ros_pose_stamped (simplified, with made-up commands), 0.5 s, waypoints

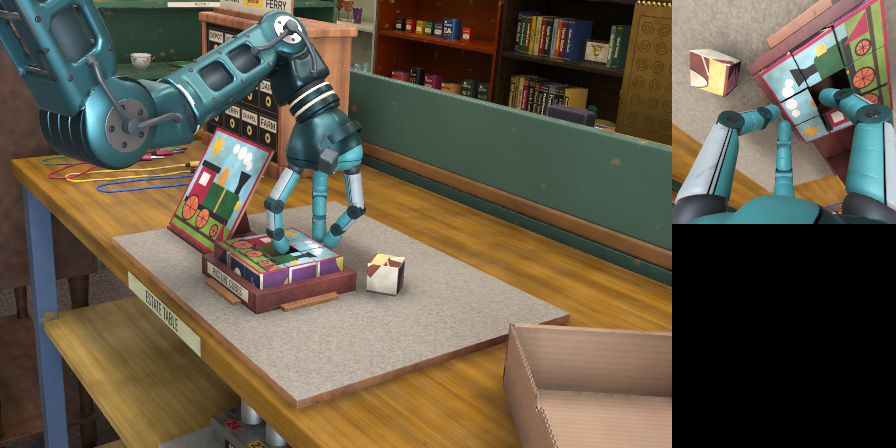R 450 210 63, 0 0 -100, -78 63 0, 38, tips 0 -14 152, 47 27 152, -12 7 152. Base. Camera 241 -718 406, 23 92 -33, 97 -22 4
pose: {position: {x: 0.4495, y: 0.2099, z: 0.0633}, orientation: {x: 0.430, y: -0.903, z: 0.001, w: 0.001}}
gripper: {position: 0.0379}
thumb: {thumb_x: 0.0000, thumb_y: -0.0140, thumb_z: 0.1522}
index: {index_x: 0.0469, index_y: 0.0271, index_z: 0.1524}
middle: {middle_x: -0.0118, middle_y: 0.0068, middle_z: 0.1523}
base: {forward: 0.0000, left: 0.0000, turn_left: 0.000}

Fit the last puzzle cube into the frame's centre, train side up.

pose: {position: {x: 0.4905, y: 0.1574, z: 0.0894}, orientation: {x: 0.313, y: -0.950, z: 0.000, w: 0.000}}
thumb: {thumb_x: 0.0000, thumb_y: -0.0141, thumb_z: 0.1522}
index: {index_x: 0.0471, index_y: 0.0272, index_z: 0.1529}
middle: {middle_x: -0.0119, middle_y: 0.0067, middle_z: 0.1520}
